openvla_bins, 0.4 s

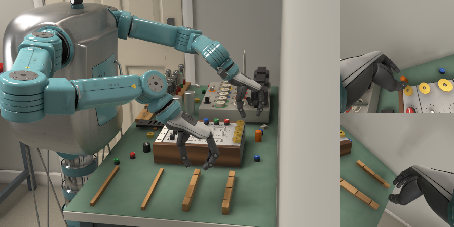R 66 120 1104, 5 93 36, 97 4 -23, 30, tips 15 24 124, 24 69 126, 6 69 125. L 261 -2 1458, 7 97 22, -99 10 -12, 20, tips 15 -22 125, 15 -70 125, 6 -43 74. Base. Camera 643, -6 -93 -36

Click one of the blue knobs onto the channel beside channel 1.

128 128 128 128 128 128 79 128 128 128 128 128 128 128 128 128 152 131 177 109 43 89 19 129 119 126 129 137 126 128 128 127 128 128 128
